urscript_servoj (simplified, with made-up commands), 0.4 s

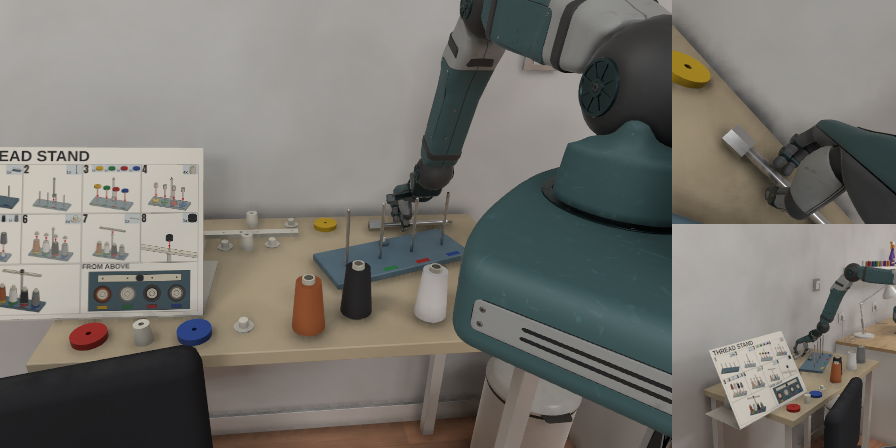R joints 45 75 83 -24 -4, 532 -449 797, 9 -14 -99, 74 -65 16, 22, tips 15 30 123, 24 67 125, 7 67 125. Torso joints 760. Base. Camera 22 497 1309, 54 -72 -44, -79 -61 3
servoj([0.7804, 1.3014, 1.4491, -0.4170, -0.0689])
rq_move(195)
set_thumb([0.015, 0.030, 0.123])
set_index([0.024, 0.067, 0.125])
set_middle([0.007, 0.067, 0.125])
set_torso([0.760])
set_base([0.000, 0.000, 0.0000])

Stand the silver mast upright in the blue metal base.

servoj([0.7797, 1.3044, 1.4470, -0.4163, -0.0686])
rq_move(161)
set_thumb([0.015, 0.018, 0.125])
set_index([0.024, 0.069, 0.126])
set_middle([0.007, 0.068, 0.125])
